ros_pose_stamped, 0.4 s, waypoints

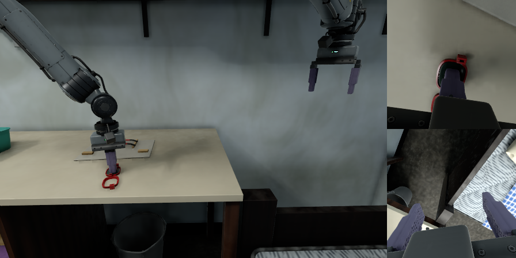R 567 -226 260, 0 0 -100, 0 -100 0, 94. L 33 229 16, 0 0 -100, 88 -47 0, 0. Base. Camera -181 -375 323, 67 69 -29, 71 -70 -1
right_pose: {position: {x: 0.5668, y: -0.2262, z: 0.2598}, orientation: {x: -1.000, y: 0.000, z: 0.000, w: 0.001}}
right_gripper: {position: 0.0940}
left_pose: {position: {x: 0.0329, y: 0.2285, z: 0.0162}, orientation: {x: -0.857, y: -0.516, z: 0.001, w: 0.001}}
left_gripper: {position: 0.0000}
base: {forward: 0.0000, left: 0.0000, turn_left: 0.000}

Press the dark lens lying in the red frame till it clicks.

right_pose: {position: {x: 0.5673, y: -0.2276, z: 0.2611}, orientation: {x: -1.000, y: 0.000, z: 0.000, w: 0.000}}
left_pose: {position: {x: 0.0338, y: 0.2331, z: 0.0334}, orientation: {x: -0.855, y: -0.518, z: 0.001, w: 0.001}}
left_gripper: {position: 0.0003}
